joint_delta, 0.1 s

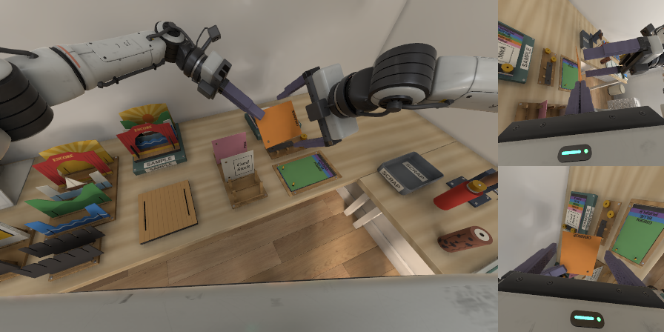R joints 100 55 -98 125 -118 58 -37, 518 -131 189, 59 30 -75, -67 -34 -67, 122. L joints 91 16 -100 51 -26 75 -25, 535 -45 197, -30 -78 -55, -60 -30 74, 1. Torso joints 343. Base. Head -2 54. Camera 143 -4 503, 59 -2 -81, -4 -100 0

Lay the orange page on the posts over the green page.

R500501500499501499499500 L494484504480501499500499
